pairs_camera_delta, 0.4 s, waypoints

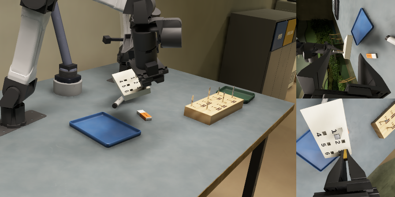R -14 -44 1017, 7 78 62, 93 -28 24, 7. L -70 -118 1136, -13 64 -76, 13 77 63, 75. Camera 459, 10 -93 -35

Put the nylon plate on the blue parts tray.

R: position x=+0 y=+0 z=+0 rotation rx=+0.0 ry=-0.1 rz=+0.0 grip=-7 | L: position x=+4 y=+44 z=-11 rotation rx=+3.0 ry=-2.4 rz=+2.0
